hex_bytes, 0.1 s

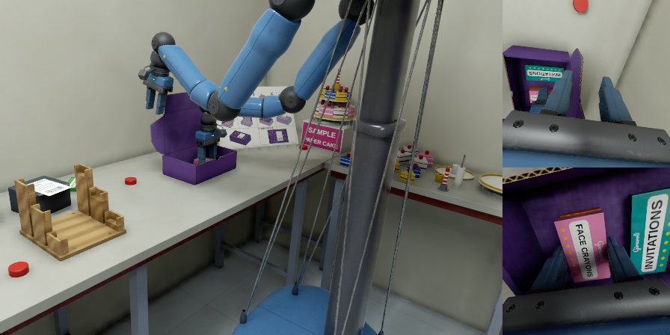R -142 526 1526, 1 100 0, -56 0 -83, 55. L -318 302 1399, -17 98 12, -81 -21 55, 39. Camera 559, 2 34 94, 100 -6 0

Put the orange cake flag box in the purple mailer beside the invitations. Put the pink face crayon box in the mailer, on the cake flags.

7F97FE80180080080045580080080080080080094B
